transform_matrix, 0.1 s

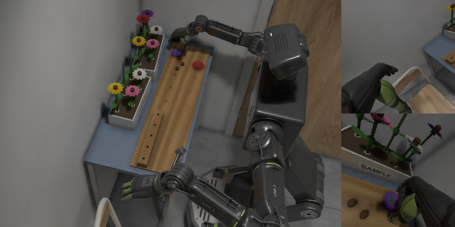R 490 -510 812, -1 0 -100, 96 -26 -1, 49, tips 15 3 124, 15 91 126, 6 43 74, -10 40 66, -21 39 59. L 381 447 1072, 0 0 -100, -100 0 0, 96, tips 15 12 123, 21 -106 124, 4 -106 125, -13 -107 122, -28 -104 102. Base. Camera 221 992 2254, 11 -60 -80, -97 -25 5
right matrix: 0.262 0.965 -0.013 0.490 0.965 -0.262 0.003 -0.510 0.000 -0.013 -1.000 0.812; gripper: 0.049; thumb: 0.015 0.003 0.124; index: 0.015 0.091 0.126; middle: 0.006 0.043 0.074; ring: -0.010 0.040 0.066; little: -0.021 0.039 0.059
left matrix: 0.000 -1.000 -0.002 0.381 -1.000 0.000 -0.001 0.447 0.001 0.002 -1.000 1.072; gripper: 0.096; thumb: 0.015 0.012 0.123; index: 0.021 -0.106 0.124; middle: 0.004 -0.106 0.125; ring: -0.013 -0.107 0.122; little: -0.028 -0.104 0.102
base: 0.000 0.000 0.000

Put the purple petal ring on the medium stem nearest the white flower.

right matrix: 0.262 0.965 -0.013 0.490 0.965 -0.262 0.003 -0.510 0.000 -0.013 -1.000 0.805; index: 0.014 0.091 0.126
left matrix: 0.000 -1.000 -0.003 0.381 -1.000 0.000 -0.003 0.447 0.003 0.003 -1.000 1.072
